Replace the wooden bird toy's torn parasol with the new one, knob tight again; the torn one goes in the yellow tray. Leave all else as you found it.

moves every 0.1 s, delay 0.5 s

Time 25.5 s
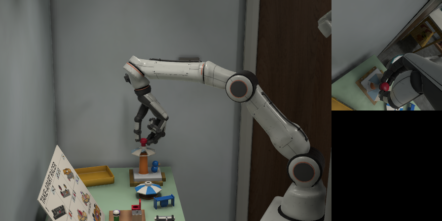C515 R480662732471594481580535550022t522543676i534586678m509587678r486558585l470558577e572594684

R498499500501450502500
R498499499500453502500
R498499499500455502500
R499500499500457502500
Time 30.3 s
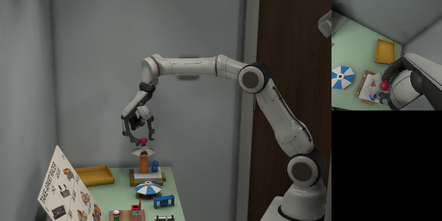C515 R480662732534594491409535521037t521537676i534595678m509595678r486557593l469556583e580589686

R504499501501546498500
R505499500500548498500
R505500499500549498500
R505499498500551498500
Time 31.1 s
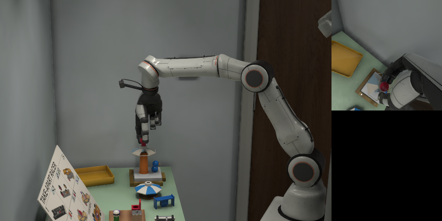C515 R480661733498594465502535594037t521537676i534595678m509595678r486557594l470555584e580588681

R502500495499552499500
R502500494498552499500
R502500495498552499500
R500500495498552499500
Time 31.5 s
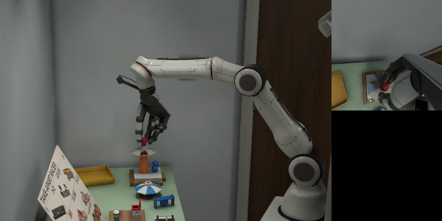C515 R480661732474594477568535564037t521537676i534595678m509595678r486557594l470555584e573593683

R499500496498550499500
R499500497499546500500
R499500497499536500500
R500499498499526500500
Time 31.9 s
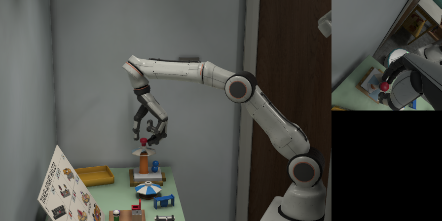C515 R480661732465594499593535507037t521537676i534595678m509595678r486557594l470555584e567599686

R500499500499514501500
hold
hold
R501499499
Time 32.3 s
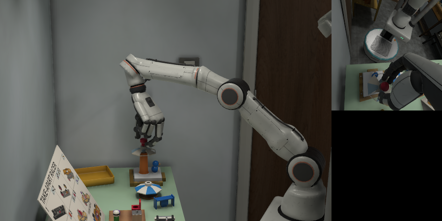C515 R480662732475594524569535436037t521537676i534595678m509595678r486557594l470555584e562606691

Rt500502500i500497500m500498500
R501499499500499500500t500504500i500495500m500496500
R501499500500498500500t500504500i500495500m500496500
R501499500500498500500t500504500i500495500m500496500
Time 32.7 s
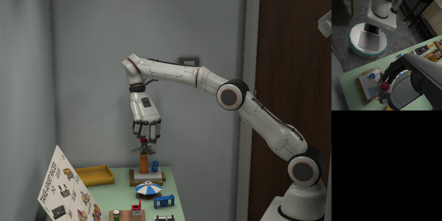C515 R480662732480594528556534425037t521537676i534595678m509595678r486557594l470555584e562606692

R501500500500498500500t500504500i500495500m500496500
R501500500500496500500i500500499m500496500
R501500500500493501500t500499500i500498499m501500500
R502500501500484501500t500506499i499495499m500498499r500501499l500500499
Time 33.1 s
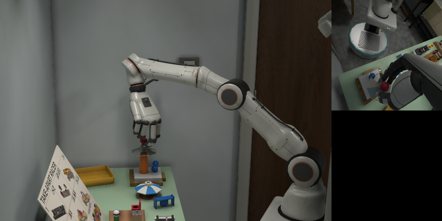C515 R480661732479594527557534425031t521540676i534591678m509592678r486557594l470555584e562606692

R503499501500474500500t501512497i499492499m500496498r500500496l501500496
R503499502500463500500t501514496i499492498m500494498
R503499503500455501500t501515496i499491498m500494498r500500496l501501496
R503499504501450501500t501516495i498490497m500494497r500500496l501501496
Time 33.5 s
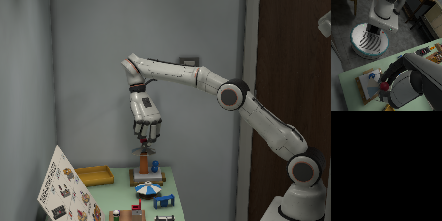C515 R480662732478594526560534427025t521543677i534589678m509589678r486557594l470555584e562606691

R502499504501448500500t502517495m499493497r500501496
R501499504501447500500r500501496l500501497
R500499504501447500500r500501496l500501497
R500499504501448501500
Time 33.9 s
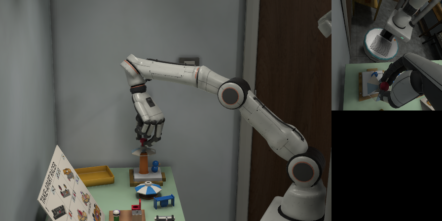C515 R480662732468594513585535461023t521544676i534588678m509588677r486557590l470555581e564603689

R499499503501448501500m500494498r499501496l500501497
R498498503501448501500
R497498503501448501500
R497498502501449502500m500495498r500502499l500501499
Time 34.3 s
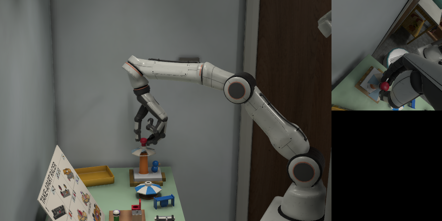C515 R480662732466594490590535524022t521544676i534588678m508587677r486557586l470557577e568598685

R498498501501448503500
R498498500501450503500
R497498500501452502500t501517495r499502499
R497498499500455502500
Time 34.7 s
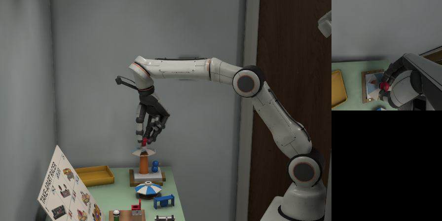C515 R480662732487594467538535585022t522544676i534588678m508587677r486558581l469558573e576591682

R498498499500457502500
R499498498500459503500
R500498498499461502500
R500498498499461502500
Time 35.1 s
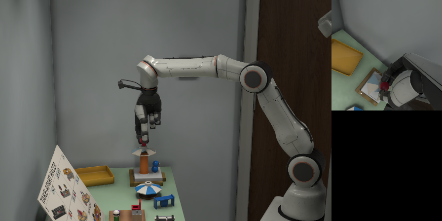C515 R480662732510594466476535591022t522544676i534588678m508587677r486560580l469559573e581588682

R499499497499461502500
R500498497499462502500
R501498497499462501500
R501498497499462501500
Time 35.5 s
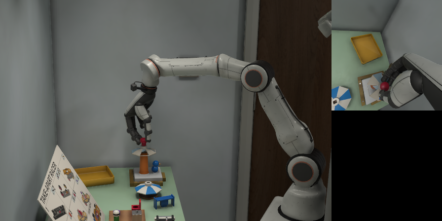C515 R480662732529594482422535552022t521544676i534588678m508587677r485561580l469559572e581588684

R502498497499462501500
R502498497499461501500
R503498497499461500500
R503498498499461500500
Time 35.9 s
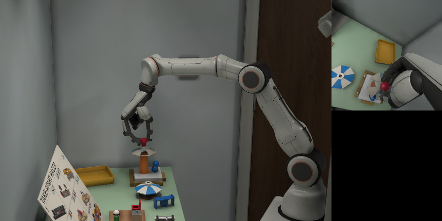C515 R479662732534594498406534507022t521544676i534588678m508588677r485561580l469559572e580590686

R503499498499462500500
R503498498499462499500
R504498498499462499500
R504499499499468499500
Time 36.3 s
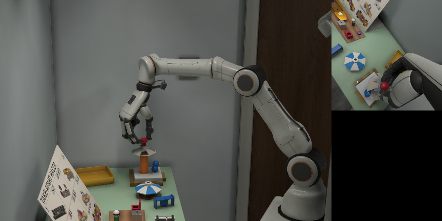C515 R480662732528594520422534448022t521545676i534588678m508588677r485561580l469559572e574595690

R503499499500476499500
R502499500500487499500
hold
hold
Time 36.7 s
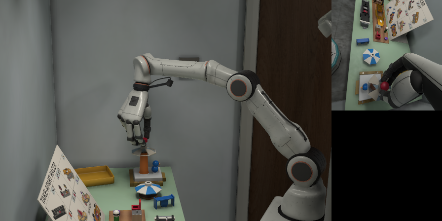C515 R480662732512594532463534414022t521545676i534588678m508588677r485561580l469559572e569600692

Rt501510497i499492498m500497499
Rt500508498i499494498m500498499
R502498500500501500500t500503500i500498500m500499500
R502498500500503500500t500499500i500501500m500500499
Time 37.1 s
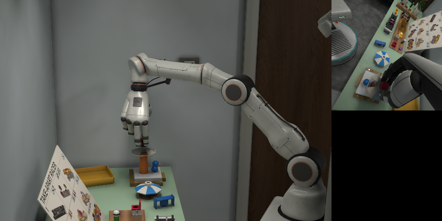C515 R480662731502594534490534407022t521545676i534588678m508588677r485561580l469559572e567602693

R501498500500504500500m500501500
R500499500500507500500t500498500i499502500m500502500
R500499500500516500500t501498500i499502500m500502500
R500499500500526500500t501495500i500506500m500504500r500499502l500499502
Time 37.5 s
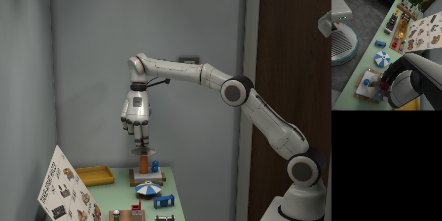C515 R480662731503594534490534406023t521544676i534589678m508589677r485561580l469559572e566603693

R499499501500533500500t500496500i500504499m500504500r500500505l500500504
R498499502500537500500r500498505l501498504
R498499502500538501500t500499500r501496506l501497508
R498499502500539501500r501497506
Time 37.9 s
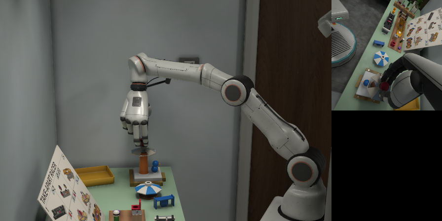C515 R480661731507594533482534408027t521542676i534591679m508591677r485561580l469559572e567602693

R499498502501539501500r500498505l500500504
R500498502501539501500l501500503
R500499502501538501500r500500503
R500499503501538501500r500500503
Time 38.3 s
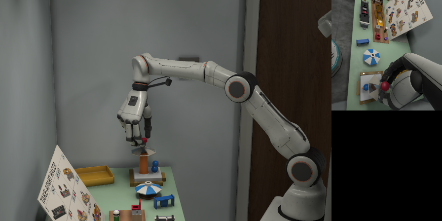C515 R480662732523594526439535428036t521538676i534595678m508595677r485559585l469558577e571598692

R501499503501538501500l501500501
R502499502501538500500r500501502
R502499502501538500500r500501501
R501499502501538500500
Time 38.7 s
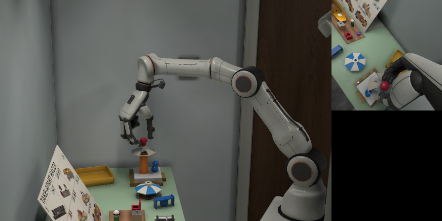C515 R480661732533594511412535468036t521538676i534595678m508595677r486556590l469556582e576593689

R502499503501539500500
R503499502501540500500
R504500501501542499500
R504499501501543499500
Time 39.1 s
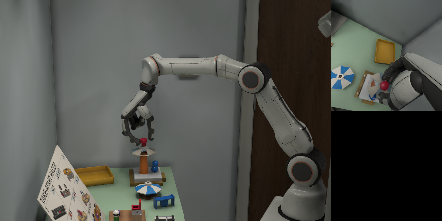C515 R480661732533594489410535527036t521538676i534595678m508595677r486557594l470556584e581588685

R504499501500545499500
R505499500500548498500
R505500499500550498500
R505500498500552498500
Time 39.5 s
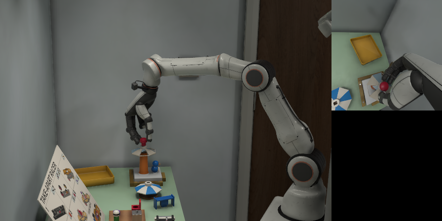C515 R480661732523594474436534569036t521538676i534595678m508595677r486557594l470556584e583587683

R505500497500552498500
R504500497500552498500
R503501496499551498500
R503501495498551498500
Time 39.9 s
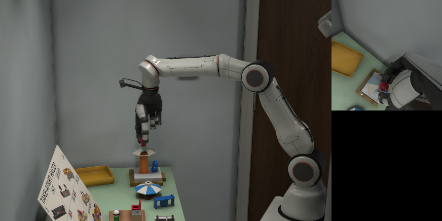C515 R480661732501594465493535593036t521538676i534595678m508595677r486557594l470556584e581587681

R503500495498552498500
R502500495499552499500
R501501495499552499500
R500500495498552499500
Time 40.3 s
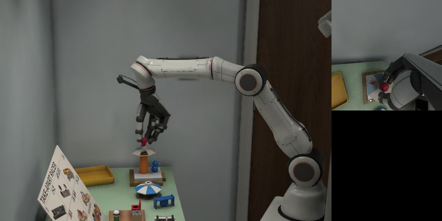C515 R480661732476594475562535571036t521538676i534595678m508595677r486557594l470556584e575591682

R499500496498549499500
R499500497499545500500
R499500497499537500500
R500499498499526501500
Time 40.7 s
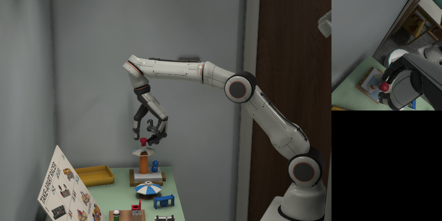C515 R480661732465594502594535497036t521538676i534595678m508595677r486557594l470556584e566601687

R500499500499514501500
hold
hold
hold
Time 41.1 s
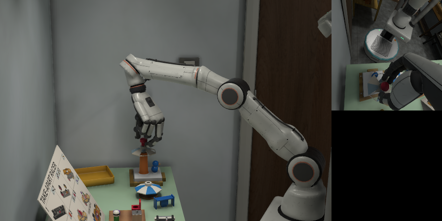C515 R480661732475594524569535437036t521538676i534595678m508595677r486557594l470556584e562606691

Rt500504500i500496500m500496500
R501499499499498500500
R501499499500497500500t500504500i500496500m501496500
R501500500500497500500t500503500i500496500m501496500
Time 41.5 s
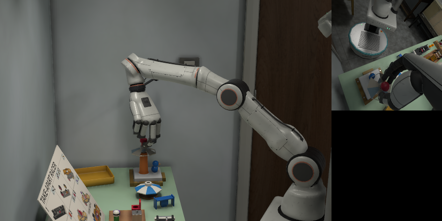C515 R480661732480594528556534425036t521538676i534595678m508595677r486557594l470556584e562606692

R502499500500496500500t500503500i500496500m500496500
R502499501500494500500t500499500i500499500m500499500
R502499501500485501500t500505499i499498499m500498499r500500499l500500499
R503500501500473501500t501512497i499495499m500495498r500500496l500500496
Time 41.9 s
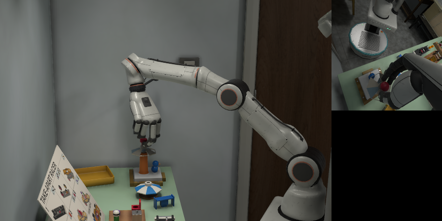C515 R480661732479594527558534426028t521542676i534591678m509591677r486557594l470556584e562606692

R504499502500462501500t501518495i499492498m499493497l501500496
R503499503501455500500r500500496l501501496
R503499504501451500500t501518495i499491497m500492497r500500496l501501496
R502499504501449500500r500500496
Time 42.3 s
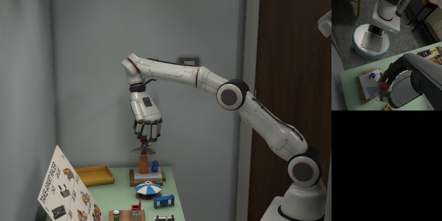C515 R480661732475594523567534434026t521542676i534590678m509589678r486557594l470556584e562606691

R501499504501449500500r500501496l500501497
R500500504501448500500r500501496l500501497
R499499504501447501500
R499499503501447501500r499501496l500501497
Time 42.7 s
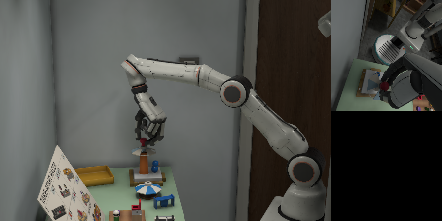C515 R480661732465594503593535488023t521544676i534589678m509588677r486557588l470557579e565601687

R498499503501449501500
R498499502501449502500
R497499502501448502500r500502498l500501499
R497499501501449502500
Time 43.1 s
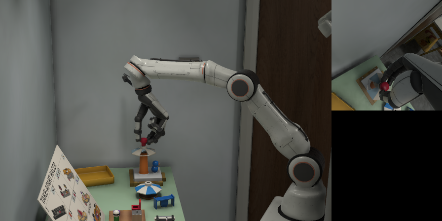C515 R480661732473594478574535558023t521544676i534588677m509588677r486558583l470558575e572594684

R497499500501450502500
R497499499500453503500r499502499
R498499499500455503500
R499499499500458503500
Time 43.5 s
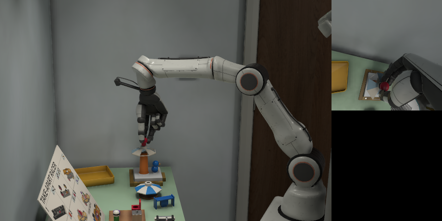C515 R480661732493594465521535591023t522544676i534588677m509588677r486558581l469559573e577590682

R499499498500459502500
R499499498499461502500
R499499497499462502500
R500499497499463502500
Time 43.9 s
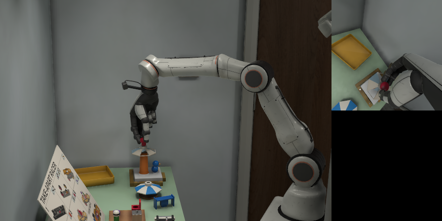C515 R480661732521594472447535577023t522544676i534588677m509588677r485561579l469560572e582587683

R500499497499462501500
R501499497499462501500
R501499497499462501500
R502499497498462501500
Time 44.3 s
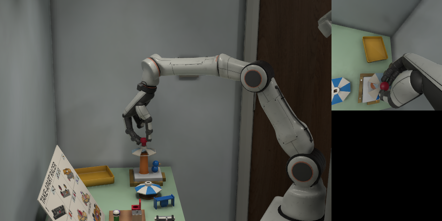C515 R480661732533594489412535533023t522544676i534589678m509588677r485561579l469560572e581588685

R502499497498461500500
R502499497499462500500
R503499497499461500500
R504499497499462500500
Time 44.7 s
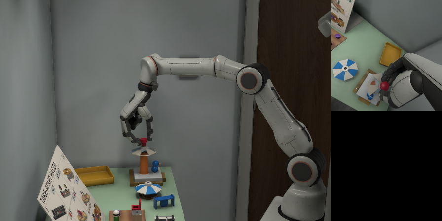C515 R480661732533594509408534480023t522545676i534589678m509588677r485561579l469560572e578591688

R504499498499462500500
R504499499499463499500
R503499499499468499500
R503499499499475499500
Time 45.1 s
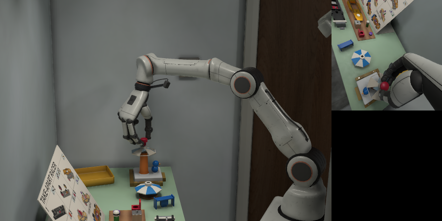C515 R479661732525594524430534437023t522545676i534589678m509588677r485561579l469560572e574595690

R503499500499486499500
hold
R501499500
hold
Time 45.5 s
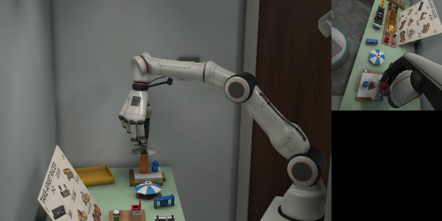C515 R480661732506594534480534408023t522545676i534589678m509588677r485561579l469560572e568601692

Rt500513496i499493498m499494498
R501499500500502500500t500504499i500498499m500498499
R501499500500503500500t500499500i500501500m500501500
R501499500500504500500t500499500i500501500
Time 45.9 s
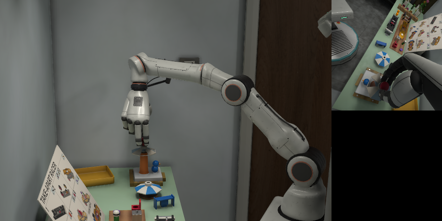C515 R480661732502594534492534406023t522545676i534589678m509588677r485561579l469560572e566603693

R501499500500507500500t500498500i500502500m500502500
R500499500500516500500t500498500i500502500m500502500
R499499500500525500500t500496500i500504500m500504500
R499499501500532500500i500502500
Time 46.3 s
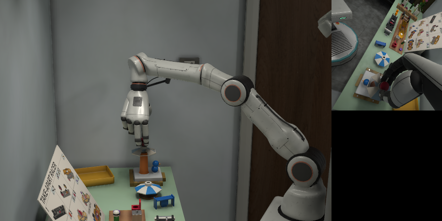C515 R480661731503594534490534406024t522544676i534590678m509589678r485561579l469560572e566603693

R499499501500536500500i500502500m500503500r500498506l501497504
R499498502500537500500t500499500i499501500r500498505l500498504
R499499502500537501500r500497509l500499506
R499499502500538501500t500499500r500499506l501499503
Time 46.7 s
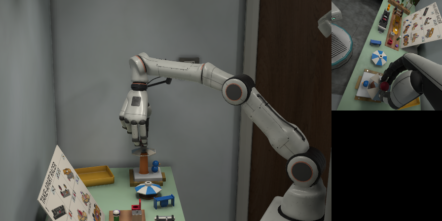C515 R480661731510594533473534410029t521542676i534592678m509591678r485561579l469560572e567602693

R499498502501538501500r500500505l501500502
R499499503501538501500r500500503l502498505
R500499502501538501500r500500503l501498504
R501499502501537500500r500500503l501498504
